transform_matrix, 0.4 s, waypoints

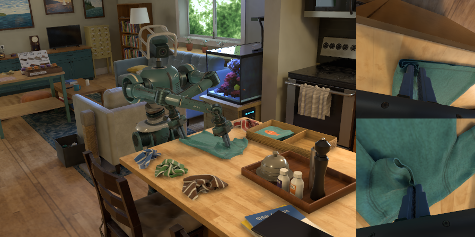R 607 50 36, 20 21 -96, -4 98 21, 3. L 336 -56 29, 26 22 -94, -9 97 21, 9. Base. Camera 1931 -1220 843, -77 55 -33, 59 80 -5
right matrix: -0.979 -0.038 0.199 0.607 0.005 0.978 0.208 0.050 -0.203 0.205 -0.958 0.036; gripper: 0.003
left matrix: -0.963 -0.085 0.256 0.336 -0.027 0.974 0.224 -0.056 -0.269 0.209 -0.940 0.029; gripper: 0.009
base: 0.000 0.000 0.000

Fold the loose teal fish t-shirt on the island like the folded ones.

right matrix: -0.979 -0.037 0.199 0.607 0.005 0.978 0.209 0.049 -0.203 0.205 -0.957 0.039; gripper: 0.018
left matrix: -0.963 -0.086 0.256 0.336 -0.027 0.974 0.225 -0.056 -0.269 0.209 -0.940 0.032; gripper: 0.018
